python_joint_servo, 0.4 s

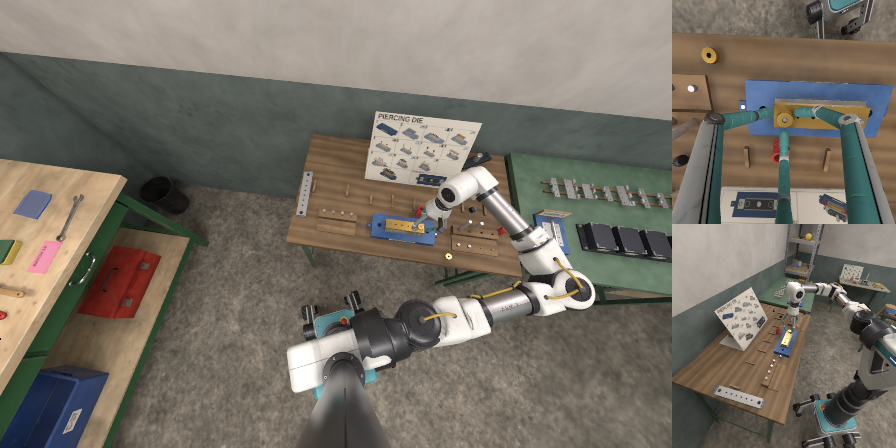R joints 83 97 -71 114 -86 94 160, 370 -451 75, 0 1 -100, 79 62 0, 37, tips 0 -25 199, 22 13 200, -21 12 199. Torso joints 259. Base. Camera 134 -26 938, 36 -9 -93, -26 -97 -1
arm.servo_j([1.449, 1.693, -1.235, 1.997, -1.504, 1.647, 2.785])
arm.gripper.move(0.037)
arm.move_thumb(0.000, -0.025, 0.199)
arm.move_index(0.022, 0.013, 0.200)
arm.move_middle(-0.021, 0.012, 0.199)
torso.move(0.259)
base.move(0.000, 0.000, 0.000)

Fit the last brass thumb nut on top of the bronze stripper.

arm.servo_j([1.458, 1.878, -1.232, 2.050, -1.459, 1.644, 2.472])
arm.gripper.move(0.036)
